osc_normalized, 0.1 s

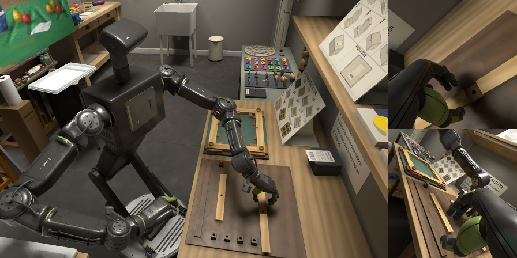R 383 -222 151, 8 50 -86, 14 85 51, 36, tips 15 22 124, 24 72 125, 6 72 125, -10 40 66, -22 39 59. L 631 84 50, -1 0 -100, -91 -42 1, 38, tips 15 -20 124, 24 -74 125, 6 -74 125, -10 -40 66, -21 -39 60. Base. Camera 767 -592 926, -45 65 -61, 83 55 -3

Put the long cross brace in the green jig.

[0.000, 0.000, 0.000, 0.000, 0.000, 0.000, 0.26, 0.000, 0.000, 0.000, 0.000, 0.000, 0.000, 0.000, 0.000, 0.000, 0.000, 0.000, 0.000, 0.000, 0.000, 0.000, 0.001, 0.000, -0.022, 0.000, 0.001, 0.007, 0.21, 0.000, 0.000, 0.000, 0.000, 0.000, 0.000, 0.000, 0.000, 0.000, 0.000, 0.000, 0.000, 0.000, 0.000, 0.000, 0.000, 0.000, 0.000]
